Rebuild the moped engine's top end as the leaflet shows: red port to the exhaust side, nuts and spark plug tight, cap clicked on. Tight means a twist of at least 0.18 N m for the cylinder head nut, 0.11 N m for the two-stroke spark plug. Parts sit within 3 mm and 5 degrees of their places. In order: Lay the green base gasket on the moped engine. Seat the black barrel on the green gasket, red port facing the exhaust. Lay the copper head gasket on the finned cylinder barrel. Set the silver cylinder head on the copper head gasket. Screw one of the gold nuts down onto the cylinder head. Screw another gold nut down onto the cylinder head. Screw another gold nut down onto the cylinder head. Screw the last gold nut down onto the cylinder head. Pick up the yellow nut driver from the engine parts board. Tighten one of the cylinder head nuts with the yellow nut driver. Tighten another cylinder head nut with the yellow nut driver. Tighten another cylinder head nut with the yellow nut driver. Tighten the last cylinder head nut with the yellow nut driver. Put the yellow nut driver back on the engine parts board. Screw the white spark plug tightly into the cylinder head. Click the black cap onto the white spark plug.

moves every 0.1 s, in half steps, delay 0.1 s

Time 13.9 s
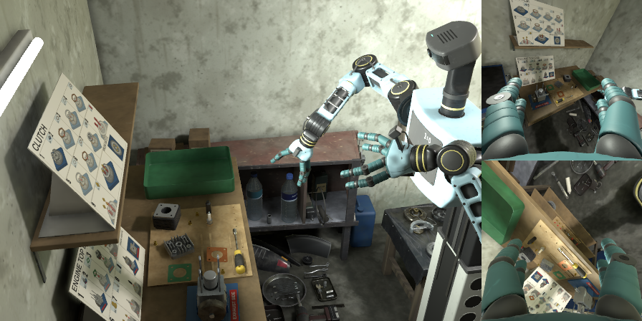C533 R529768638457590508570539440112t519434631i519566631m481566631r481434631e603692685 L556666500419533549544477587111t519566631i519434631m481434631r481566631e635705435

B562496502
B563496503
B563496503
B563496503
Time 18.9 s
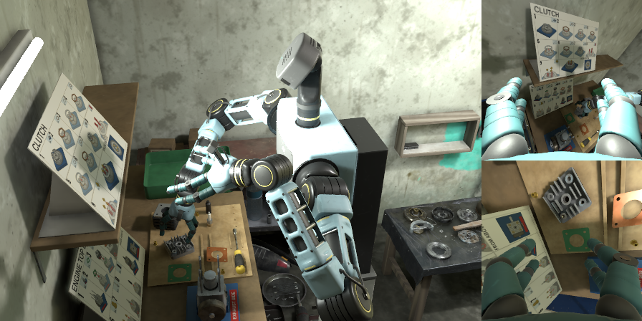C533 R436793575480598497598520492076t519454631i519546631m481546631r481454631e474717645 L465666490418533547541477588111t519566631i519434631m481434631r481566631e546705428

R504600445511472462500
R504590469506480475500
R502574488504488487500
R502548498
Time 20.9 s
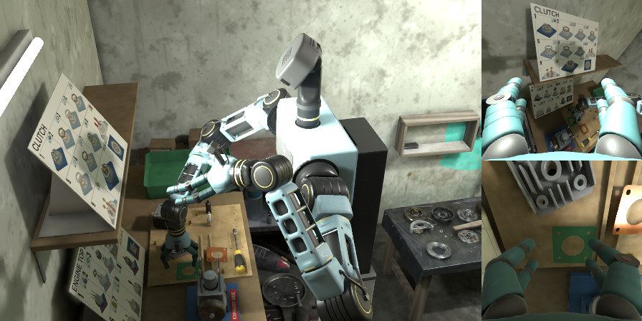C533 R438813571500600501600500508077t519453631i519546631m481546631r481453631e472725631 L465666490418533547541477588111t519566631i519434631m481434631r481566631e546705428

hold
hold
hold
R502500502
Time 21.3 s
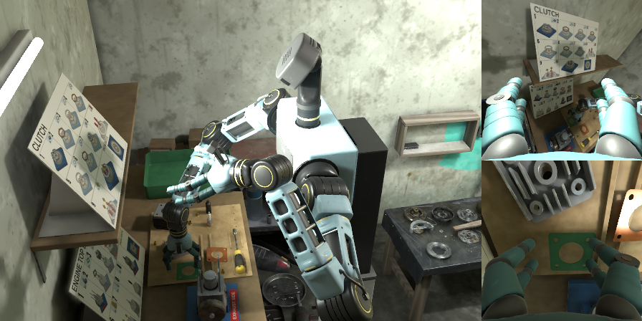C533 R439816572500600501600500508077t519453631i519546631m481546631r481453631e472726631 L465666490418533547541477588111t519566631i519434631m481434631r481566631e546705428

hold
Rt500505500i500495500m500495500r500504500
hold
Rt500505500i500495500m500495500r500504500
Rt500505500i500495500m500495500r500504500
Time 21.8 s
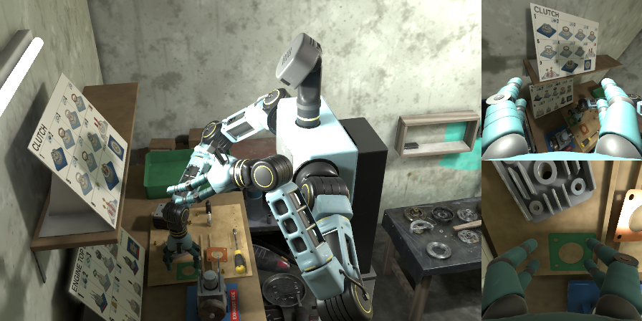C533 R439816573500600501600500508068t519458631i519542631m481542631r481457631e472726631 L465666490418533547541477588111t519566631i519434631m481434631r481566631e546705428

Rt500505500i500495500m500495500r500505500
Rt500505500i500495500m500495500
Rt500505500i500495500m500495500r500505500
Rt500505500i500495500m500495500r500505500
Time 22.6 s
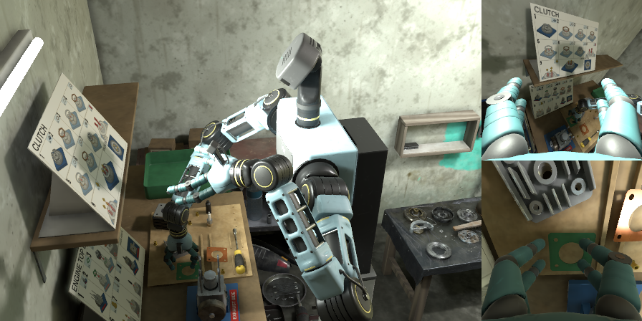C533 R439816572500600501600500508047t519469631i519532631m481532631r481466631e472726631 L465666490418533547541477588111t519566631i519434631m481434631r481566631e546705428

Rt500505500i500495500m500495500r500505500
Rt500505500i500495500m500495500r500505500
Rt500505500i500495500m500495500r500505500
Rt500505500i500495500m500495500r500506500
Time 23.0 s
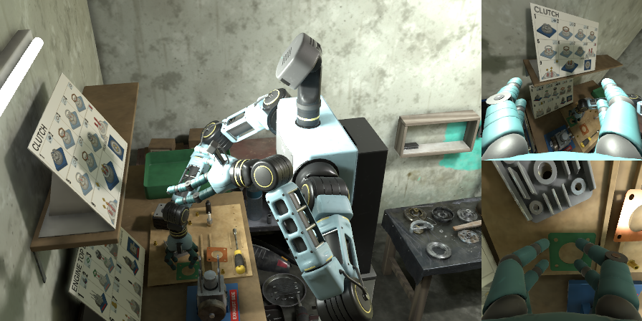C533 R439816572500600501600500508035t519475631i519527631m481527631r481471631e472726631 L465666490418533547541477588111t519566631i519434631m481434631r481566631e546705428

Rt500505500i500495500m500495500r500506500
Rt500505500i500495500m500495500r500506500
Rt500505500i500495500m500495500r500506500
Rt500505500i500495500m500495500r500506500
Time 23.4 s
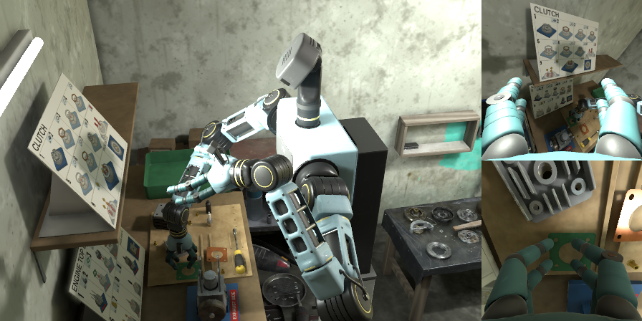C533 R439816572500600501600500508024t519482631i519521631m481521631r481478631e472726631 L465666490418533547541477588111t519566631i519434631m481434631r481566631e546705428

Rt500505500i500495500m500495500r500506500
Rt500505500i500495500m500495500r500506500
Rt500505500i500495500m500495500r500506500
Rt500505500i500495500m500495500r500506500
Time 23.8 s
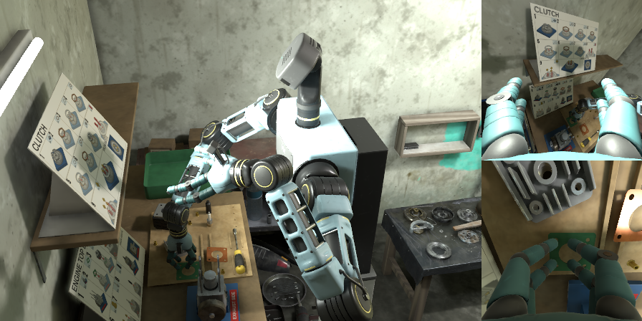C533 R439816572500600501600500508012t519488631i519515631m481515631r481485631e472726631 L465666490418533547541477588111t519566631i519434631m481434631r481566631e546705428

Rt500505500i500495500m500495500r500506500
Rt500505500i500495500m500495500r500506500
Rt500504500i500495500m500495500r500506500
Rt500503500i500495500m500495500r500505500
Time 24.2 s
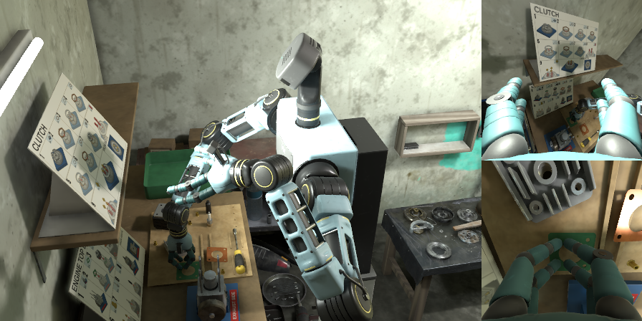C533 R439816572500600501600500508000t519494631i519510631m481510631r481492631e472726631 L465666490418533547541477588111t519566631i519434631m481434631r481566631e546705428

R502498502i500495500m500495500
R502494502t500504498i500494497m500495497r500506497
R500488502t500505498i500494497m500494497r500507497
R500482502
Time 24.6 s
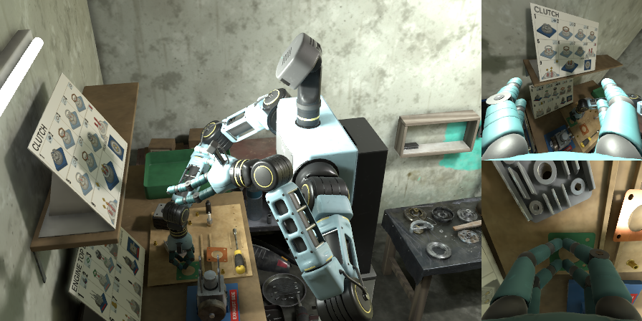C533 R439816572500600501600500508000t519495631i519508631m481507631r481495631e472726631 L465666490418533547541477588111t519566631i519434631m481434631r481566631e546705428

R500472502
R502464502
R502464502m500495498
R502474502500500498500t500503499
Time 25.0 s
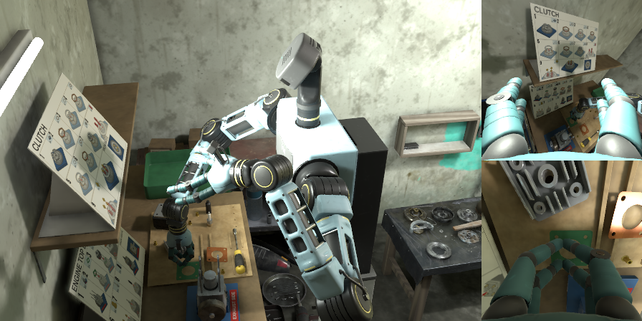C533 R439811573500600501600500508000t519496631i519508631m481507631r481495631e472724633 L465666490418533547541477588111t519566631i519434631m481434631r481566631e546705428

hold
Rt500503498r500505497
hold
Ri500495498m500496498
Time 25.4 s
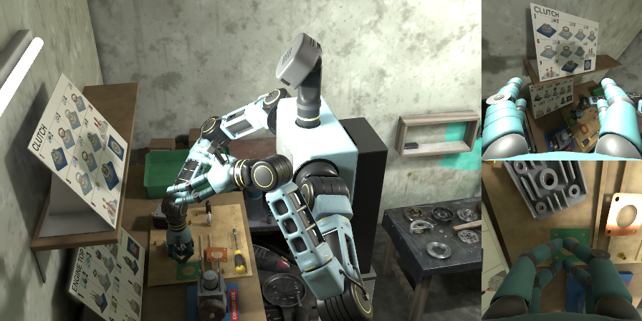C533 R439809573501600501600499508000t519495631i519508631m481507631r481495631e472723634 L465666490418533547541477588111t519566631i519434631m481434631r481566631e546705428

Rt500502499i500496498r500504498
Rt500491502i500506501m500507501r500493501
Rt500472502i500526502m500526502r500473502
Rt500462501i500538501m500538501r500461501
Rt500469499i500533499m500533499r500465499
Rt500482498
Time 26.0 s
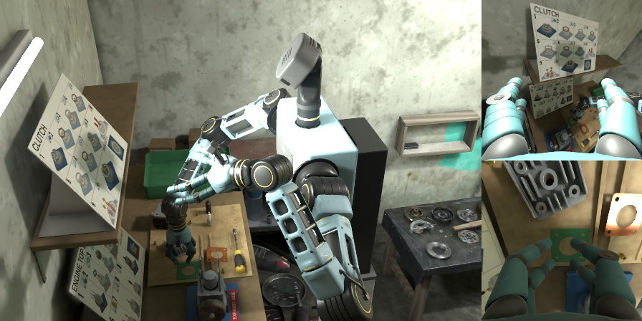C533 R439809573501600501600499508040t519471633i519527633m481527633r481474633e472723634 L465666490418533547541477588111t519566631i519434631m481434631r481566631e546705428

Rr500490498
hold
Ri500501500m500501500r500499500
hold
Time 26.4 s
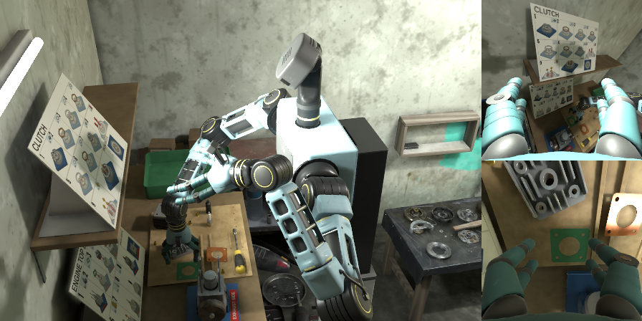C533 R439809573501600501600499508078t519453631i519547632m481547631r481453631e472723634 L465666490418533547541477588111t519566631i519434631m481434631r481566631e546705428

hold
hold
R502498500498500500500
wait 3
R503516504
R501532504
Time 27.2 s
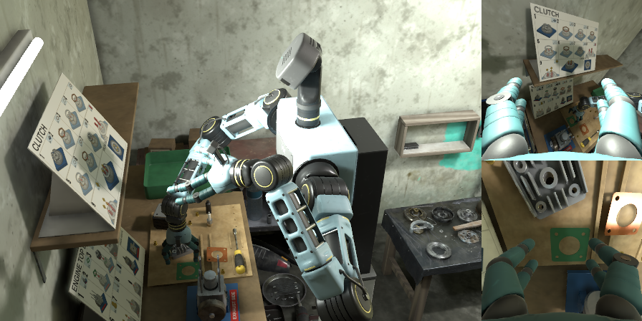C533 R439809572501600500600499508078t519453631i519547632m481547631r481453631e472723634 L465666490418533547541477588111t519566631i519434631m481434631r481566631e546705428

R503542504
R502538502500498500500
R502526502
hold
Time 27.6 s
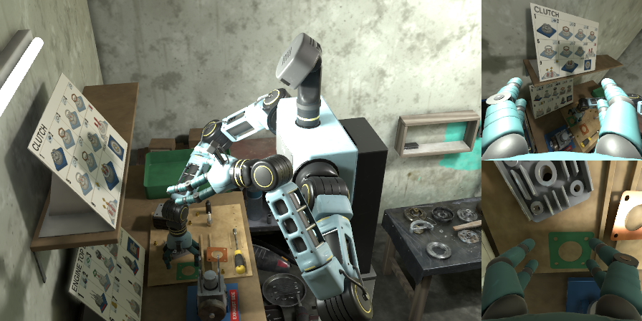C533 R439816573501600500600499508078t519453631i519547632m481547631r481453631e473726632 L465666490418533547541477588111t519566631i519434631m481434631r481566631e546705428

hold
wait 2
Rt500504500i500497500m500496500r500504500
hold
Rt500504500i500497500m500496500r500504500
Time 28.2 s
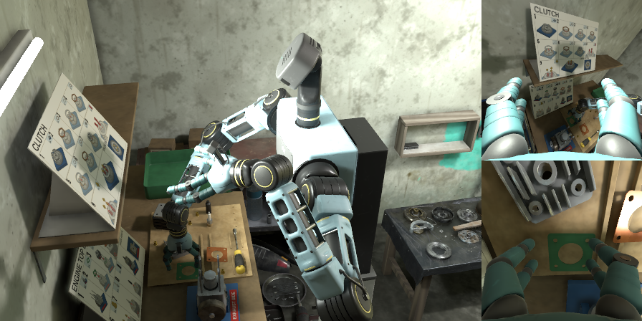C533 R439816573501600500600499508077t519454631i519547632m481547631r481453631e473726631 L465666490418533547541477588111t519566631i519434631m481434631r481566631e546705428

Rt500504500i500496500m500496500r500504500
Rt500504500m500496500r500504500
Rt500504500i500496500m500495500r500504500
Rt500504500i500496500m500495500r500504500
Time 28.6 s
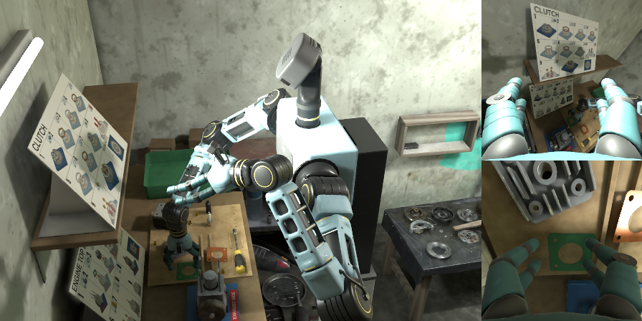C533 R439816573501600500600499509066t519460631i519542632m481541631r481459631e473726631 L465666490418533547541477588111t519566631i519434631m481434631r481566631e546705428

Rt500504500i500496500m500495500r500504500
Rt500505500i500496500m500495500r500504500
Rt500505500i500496500m500495500r500505500
Rt500505500i500496500m500495500r500505500
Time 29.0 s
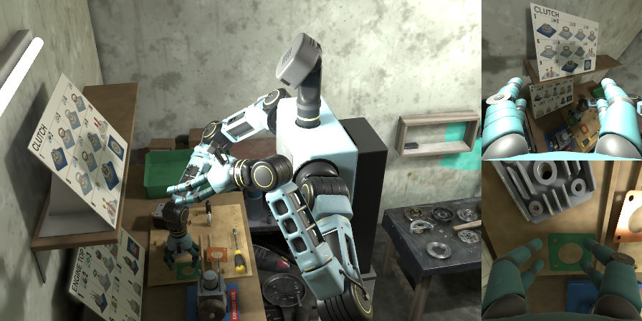C533 R439816573501600500600499508057t519465631i519538632m481536631r481463631e473726631 L465666490418533547541477588111t519566631i519434631m481434631r481566631e546705428

Rt500505500i500495500m500495500r500505500
Rt500505500i500495500m500495500r500505500
Rt500506500i500495500m500495500r500505500
Rt500506500i500495500m500495500r500506500
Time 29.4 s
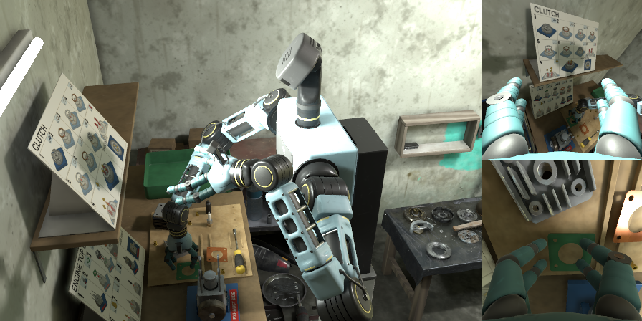C533 R439816573501600500600499508046t519471631i519533632m481530631r481468631e473726631 L465666490418533547541477588111t519566631i519434631m481434631r481566631e546705428

Rt500506500i500494500m500494500r500506500
Rt500506500i500494500m500494500r500506500
Rt500506500i500494500m500494500r500506500
Rt500506500i500494500m500494500r500506500
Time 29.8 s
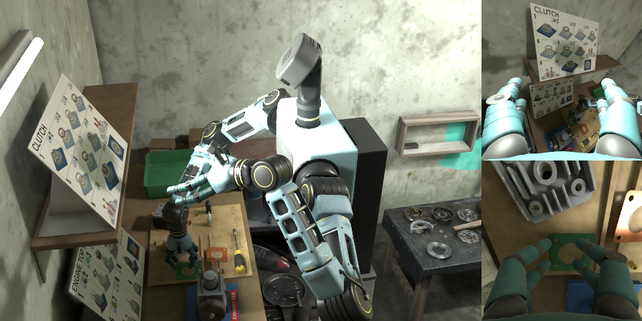C533 R439816573501600500600499508032t519479631i519527632m481524631r481475632e473726631 L465666490418533547541477588111t519566631i519434631m481434631r481566631e546705428

Rt500506500i500494500m500494500r500506500
Rt500506500i500494500m500494500r500506500
Rt500506500i500493500m500494500r500506500
Rt500506500i500493500m500494500r500506500
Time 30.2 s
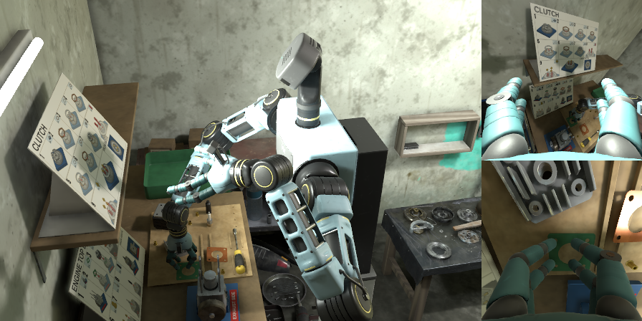C533 R439816573501600500600499508016t519487632i519519632m481516631r481483632e473726631 L465666490418533547541477588111t519566631i519434631m481434631r481566631e546705428

Rt500506500i500493500m500494500r500506500
Rt500506500i500493500m500494500r500506500
Rt500505500i500493500m500494500r500506500
Ri500493500m500494500r500506500
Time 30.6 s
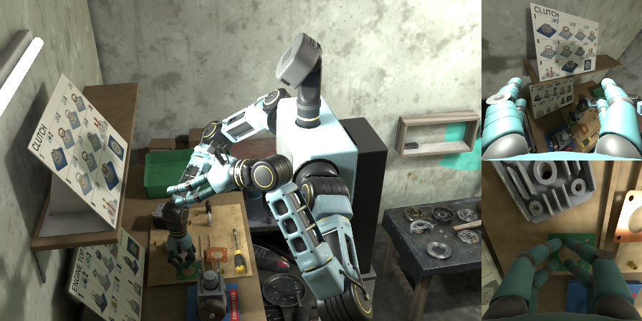C533 R439816573501600500600499508001t519494632i519511632m481509631r481489632e473726631 L465666490418533547541477588111t519566631i519434631m481434631r481566631e546705428

Ri500493499m500495499r500506499
R502498502t500504498i500495498m500495498r500505498
R500494502t500507497i500490496m500491496r500509496
R500488502t500504498i500494497m500495498r500505498
R500482502t500504498m500495498r500505498
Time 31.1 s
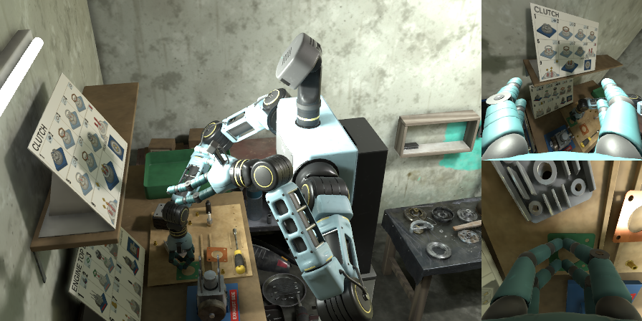C533 R439816573501600500600499509000t519496631i519508632m481506631r481493631e473726632 L465666490418533547541477588111t519566631i519434631m481434631r481566631e546705428

R502474502
R502464502
R502464502
R502474502t500503499i500495498m500496498r500504498
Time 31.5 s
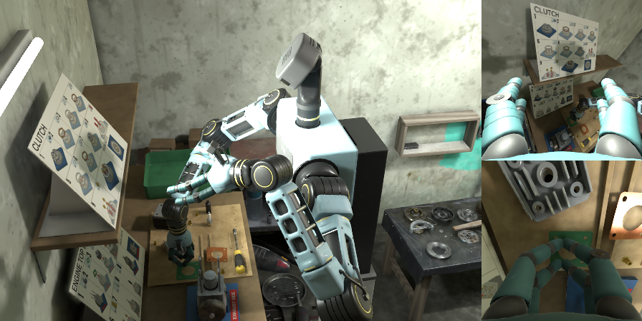C533 R439813573501600500600499508000t519496631i519508632m481506631r481493631e472725633 L465666490418533547541477588111t519566631i519434631m481434631r481566631e546705428

hold
hold
Rt500503498
hold
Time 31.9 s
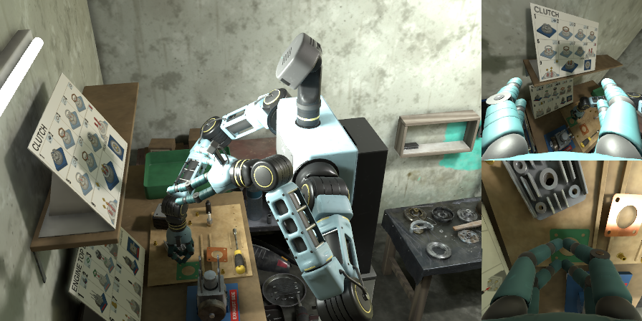C533 R439809573501600500600499508000t519495631i519508632m481506631r481493631e472723634 L465666490418533547541477588111t519566631i519434631m481434631r481566631e546705428

Rt500502498i500496497m500497498r500503498
Rt500491501i500506500m500507501r500493501
Rt500472502i500526501m500527502r500474502
Rt500462501i500538501m500539501r500462501
Rt500468499i500533499m500534499r500467499
hold
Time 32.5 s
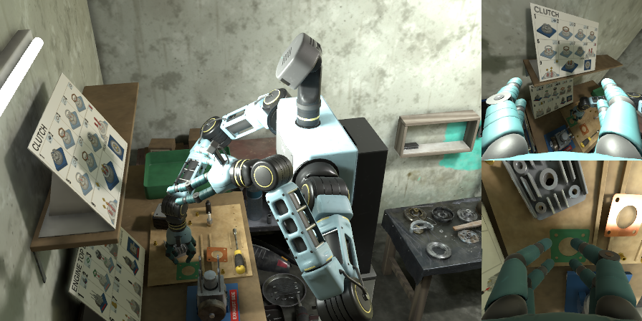C533 R439809573501600500600499508040t519471633i519527633m481526633r481473633e472723634 L465666490418533547541477588111t519566631i519434631m481434631r481566631e546705428

hold
Rm500503499
Ri500501500r500499500
hold
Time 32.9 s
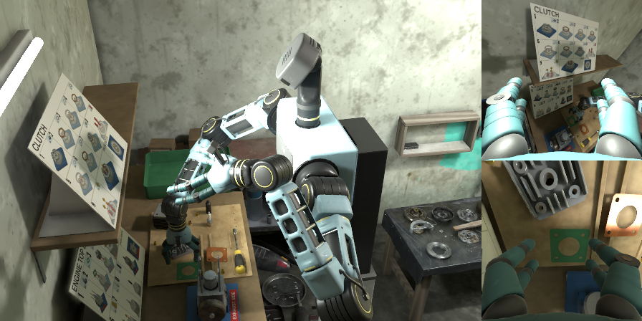C533 R439809573501600500600499508078t519453631i519547631m481547631r481453631e472723634 L465666490418533547541477588111t519566631i519434631m481434631r481566631e546705428

hold
R500498500i500499500
R500496500
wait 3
R502516502
R502532502
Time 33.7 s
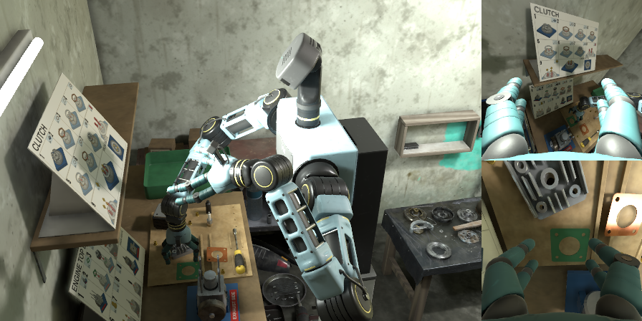C533 R439809573501600500600499509077t519453631i519547631m481547631r481453631e472723634 L465666490418533547541477588111t519566631i519434631m481434631r481566631e546705428

R502540502
R502538502
R502526502
hold
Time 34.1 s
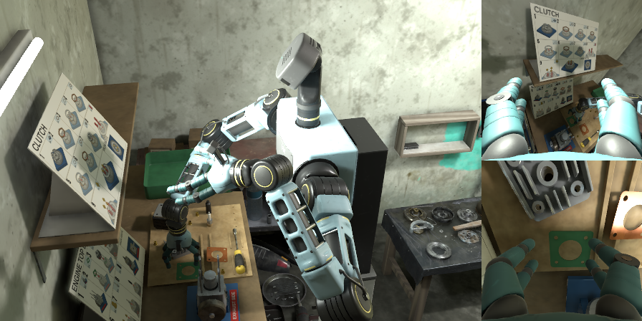C533 R439814573501600500600499508077t519453631i519547631m481547631r481453631e473726632 L465666490418533547541477588111t519566631i519434631m481434631r481566631e546705428

hold
hold
hold
Rt500505500i500495500m500494500r500504500
hold
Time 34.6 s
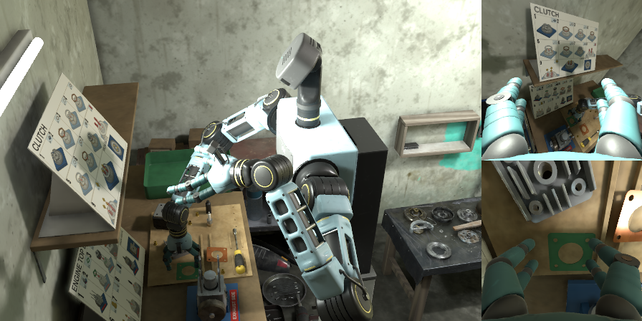C533 R439816573501600500600499508077t519453631i519547631m481547631r481453631e473726631 L465666490418533547541477588111t519566631i519434631m481434631r481566631e546705428

Rt500505500i500495500r500504500
Rt500505500i500495500m500495500r500505500
Rt500505500i500495500m500495500r500505500
Rt500505500i500495500m500495500r500505500
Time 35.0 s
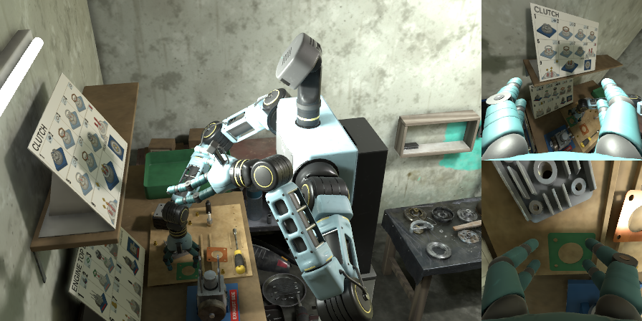C533 R439816573501600500600499508066t519459631i519541631m481541631r481458631e473726631 L465666490418533547541477588111t519566631i519434631m481434631r481566631e546705428

Rt500505500i500495500m500495500r500505500
Rt500505500i500495500m500495500r500505500
Rt500505500i500495500m500495500r500505500
Rt500505500i500495500m500495500r500505500
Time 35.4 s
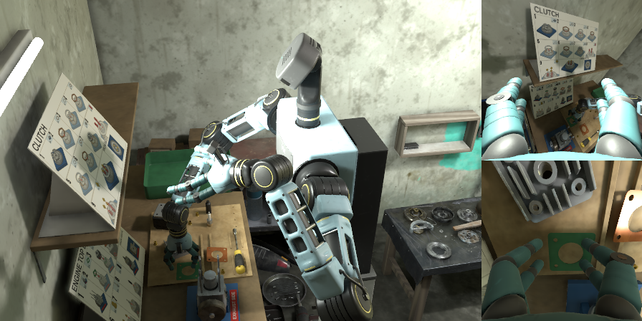C533 R439816573501600500600499508054t519465631i519536631m481535631r481463631e473726631 L465666490418533547541477588111t519566631i519434631m481434631r481566631e546705428

Rt500505500i500495500m500495500r500505500
Rt500505500i500495500m500495500r500505500
Rt500505500i500495500m500495500r500505500
Rt500505500i500495500m500495500r500505500
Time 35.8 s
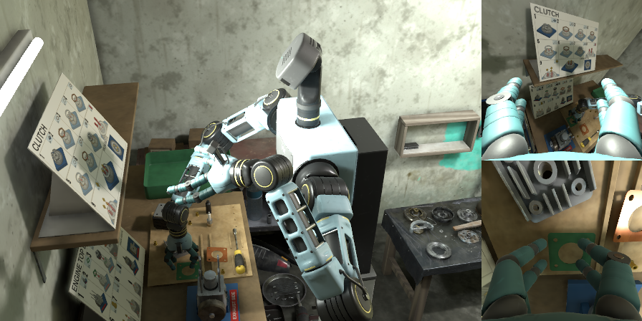C533 R439816573501600500600499508043t519471631i519530631m481530631r481469631e473726631 L465666490418533547541477588111t519566631i519434631m481434631r481566631e546705428

Rt500505500i500495500m500495500r500506500
Rt500505500i500495500m500495500r500506500
Rt500505500i500495500m500495500r500506500
Rt500505500i500495500m500495500r500506500
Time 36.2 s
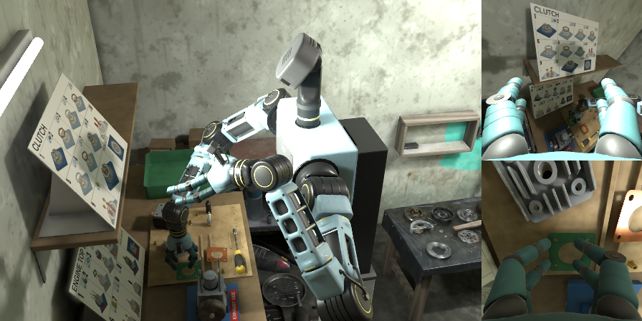C533 R439816573501600500600499508031t519478631i519525631m481524631r481475631e473726631 L465666490418533547541477588111t519566631i519434631m481434631r481566631e546705428

Rt500505500i500495500m500495500r500506500
Rt500505500i500495500m500495500r500506500
Rt500505500i500495500m500495500r500506500
Rt500505500i500495500m500495500r500506500
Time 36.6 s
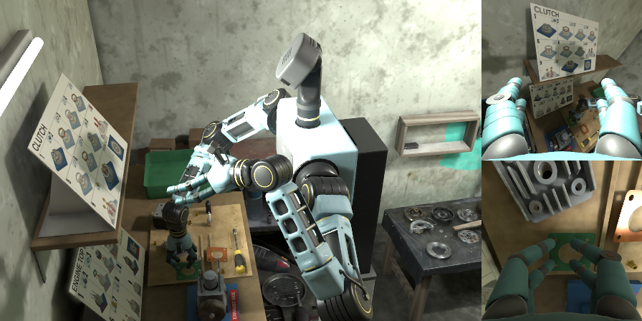C533 R439816573501600500600499508018t519485631i519518631m481518631r481482631e473726631 L465666490418533547541477588111t519566631i519434631m481434631r481566631e546705428

Rt500505500i500495500m500495500r500506500
Rt500505500i500495500m500495500r500506500
Rt500505500i500495500m500495500r500506500
Rt500505500i500495500m500495500r500506500
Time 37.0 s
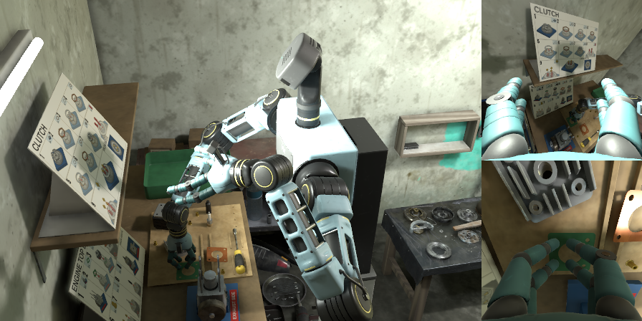C533 R439816573501600500600499508008t519490631i519513631m481513631r481488631e473726631 L465666490418533547541477588111t519566631i519434631m481434631r481566631e546705428

Rt500504500i500495500m500495500r500506500
Rt500503500i500495500m500495500
R500498502i500495500m500495500
R500494502t500504498i500496498m500496498r500506497
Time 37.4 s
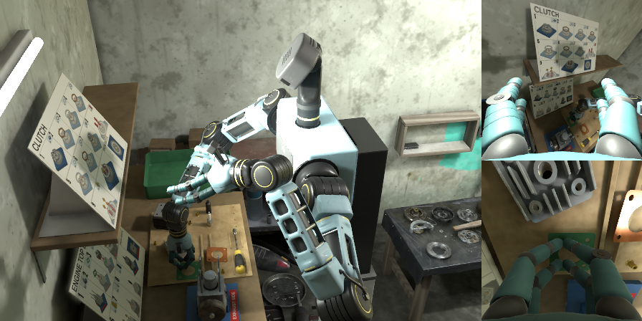C533 R439816573501600500600499508000t519495632i519509631m481508631r481494632e473726631 L465666490418533547541477588111t519566631i519434631m481434631r481566631e546705428

R500488502i500495498m500495498
R502482502r500506497
R502474502t500504498i500494497m500494497r500506497
R502464502
